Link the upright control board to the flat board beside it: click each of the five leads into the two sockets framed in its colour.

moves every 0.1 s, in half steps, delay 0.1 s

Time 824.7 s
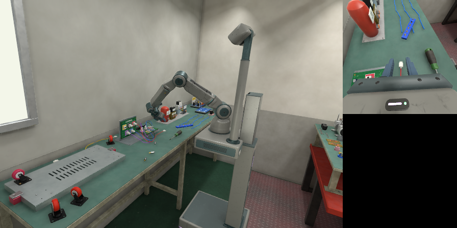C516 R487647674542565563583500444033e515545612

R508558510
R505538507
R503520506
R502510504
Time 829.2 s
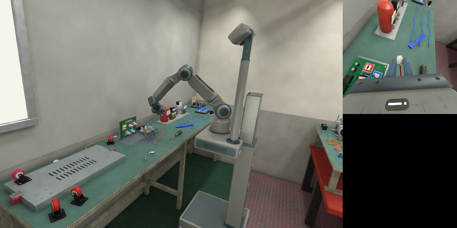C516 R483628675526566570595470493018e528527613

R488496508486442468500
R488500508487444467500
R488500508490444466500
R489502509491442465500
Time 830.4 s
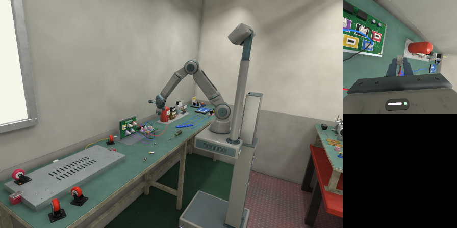C516 R474627679486570570499429571018e539518621

R489502509504442466500
R489502509506442467500
R489502509508442467500
R489500509510442468500
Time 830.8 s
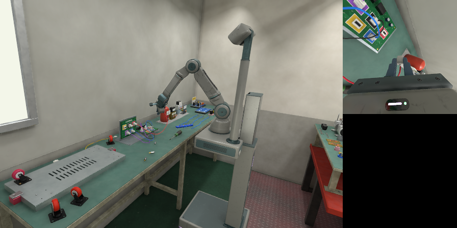C516 R471627680475572565454432557018e541517624

R488500508511442470500
R488502508511442470500
R489504509513440471500
R489502509513440471500
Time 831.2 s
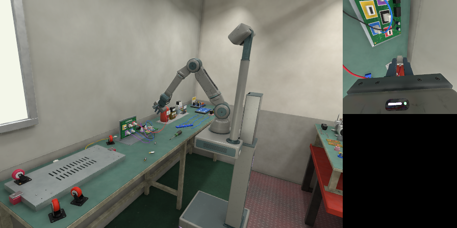C516 R469627681464573559422442525018e543516626

R489502509516442471500
R488502508517442472500
R489504506517440475500
R490502508519440476500
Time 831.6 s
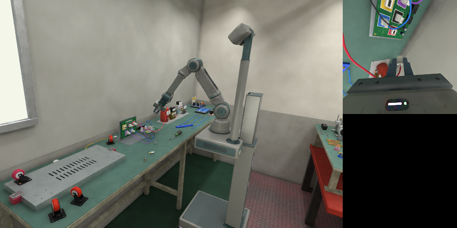C516 R466627682456574550411459482018e544516629

R489504509520440478500
R488506508520440478500
R488512508520442478500
R489518509522444479500
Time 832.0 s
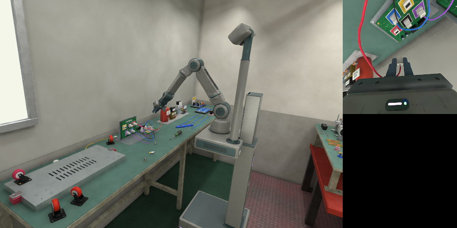C516 R463627683448575540423479440018e547516636

R490532508520450483500
R489544506516456488500
R486560503511468491500
R484570499508478494500
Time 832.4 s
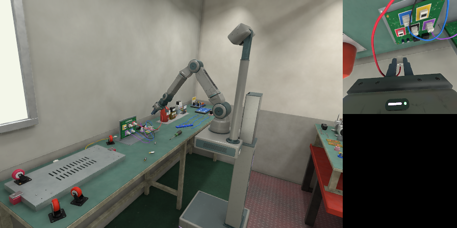C516 R460634685444576532446496416018e546522648

R484576494506488497500
R484570488504494498500
R486556482
R490544488
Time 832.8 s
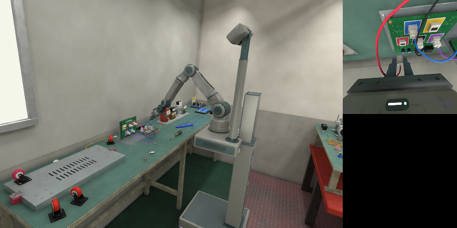C516 R456649685443577530453500412018e538531652

R496532499
R497520503e485526513
R501512501
hold
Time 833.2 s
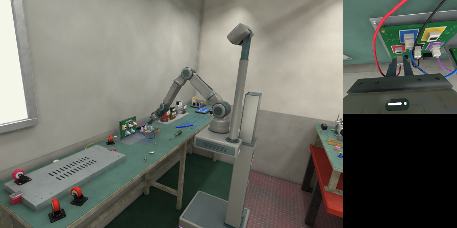C516 R454655684444577530453500412018e536535654

hold
hold
hold
hold
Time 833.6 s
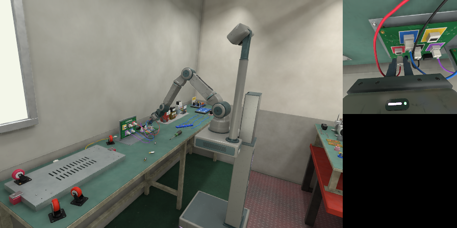C516 R454655683443577530453500412018e536535654

hold
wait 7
R504500498
hold
hold
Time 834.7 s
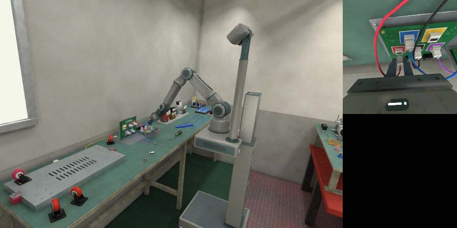C516 R455655683443577530453500412018e536535654

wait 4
R503502500
R504506501
R504512501501500499500
R504516501
R503520500
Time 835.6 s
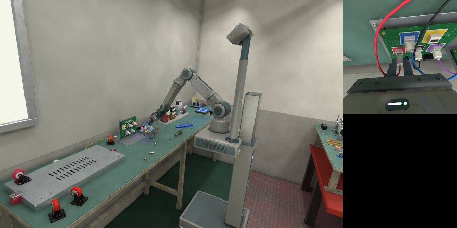C516 R455657684444577530453501412018e535536654

R503522500
R503526500
R503530500
R503530500
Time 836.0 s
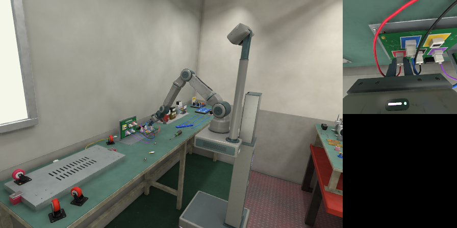C516 R455659684443576531453501412018e534538656

R503532500
R503532500495498493500
R503530503
R503524503
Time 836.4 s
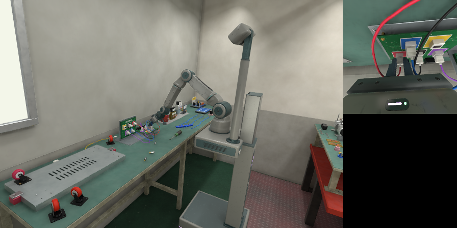C516 R455659684442575532452501412018e535540659

R501516501
R503506500
R503500500
R503498500
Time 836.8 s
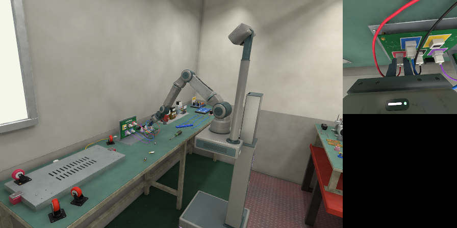C516 R455659684444577530453500412018e535539657

R503498500
hold
R503498500
R503498500501502501510
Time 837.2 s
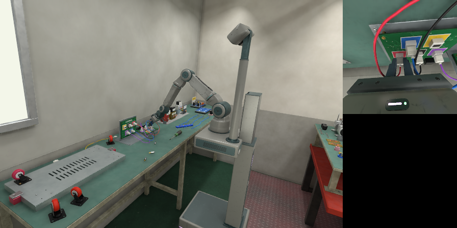C516 R455659684444578529454500411018e535537656

hold
hold
hold
R503500497
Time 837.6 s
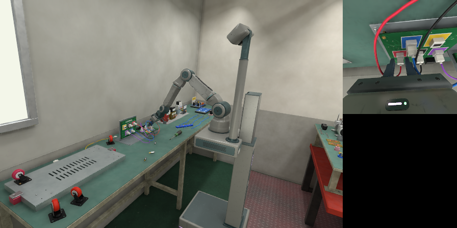C516 R455659684444577530453500412028e535537655

hold
hold
hold
R504498498
R508492497
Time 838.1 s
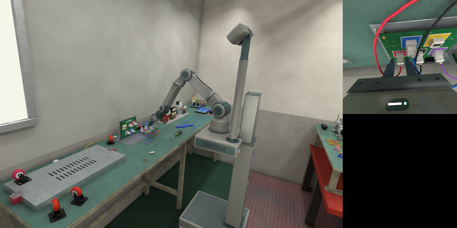C516 R455659684444577530453500412028e535537655

R517478491
R526462486
R533440482
R536422481
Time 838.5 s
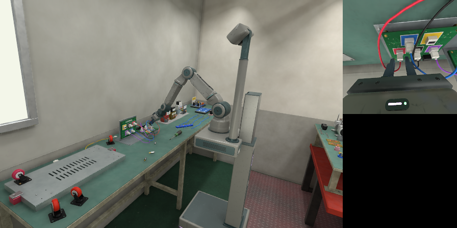C516 R459651681444577530453500412028e539530652

R536412484499504501500
R533412487494510503505
R531424493489520509500
R531442499484532512500
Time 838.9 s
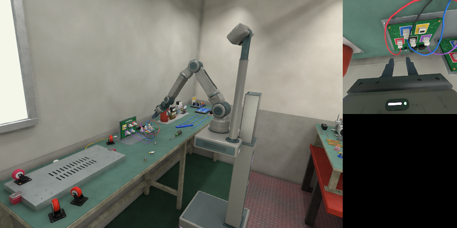C516 R466633679444577531447496415033e550516642

R534462504478544515500
R534476507475550521500
R536484511473554524500
R537486512471556525500
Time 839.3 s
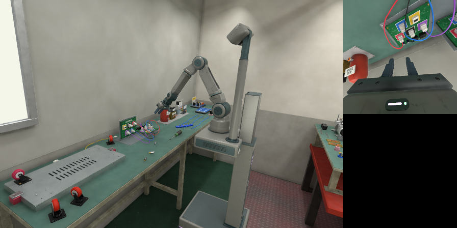C516 R472627680446576537424474441033e556511639

R536486511473556527500
R536486508473556527500
R537484510473556527500
R537484510473554530500
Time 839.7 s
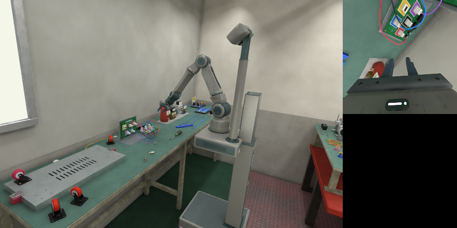C516 R479623682449574543414451482033e562509639

R537486510475554531500
R539486511473554532500e523498516
R539484508472552534500
R540484510472550534500
